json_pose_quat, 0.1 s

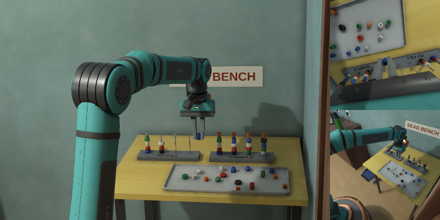R 646 -398 120, 0 0 -100, 32 95 0, 13. Camera -1025 -99 757, 95 -11 -30, -13 -99 -5
{"arm": {"position": [0.646, -0.398, 0.120], "rotation": [0.002, -0.164, -0.986, 0.001], "gripper": 0.013}}

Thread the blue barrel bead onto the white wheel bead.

{"arm": {"position": [0.693, -0.358, 0.121], "rotation": [0.000, -0.164, -0.986, -0.001], "gripper": 0.010}}
